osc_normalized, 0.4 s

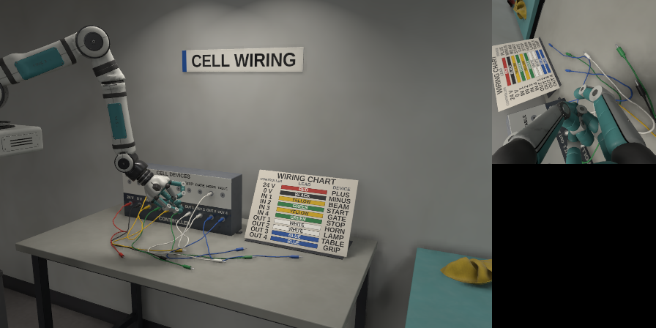R 448 -431 189, 34 -64 -69, 26 77 -58, 21, tips 0 28 98, 13 -5 146, -7 -11 122, -8 11 147, -26 -8 109. Base. Camera -724 -1243 643, 89 42 -20, 43 -90 1

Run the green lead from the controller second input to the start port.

[-0.254, -0.034, -0.504, 0.029, -0.002, -0.695, 0.72, 0.000, 0.000, 0.000, 0.000, 0.000, 0.000, 0.000, 0.000, 0.000, 0.000, 0.000, 0.000, 0.000, 0.000, 0.000, 0.000, 0.000, 0.000]
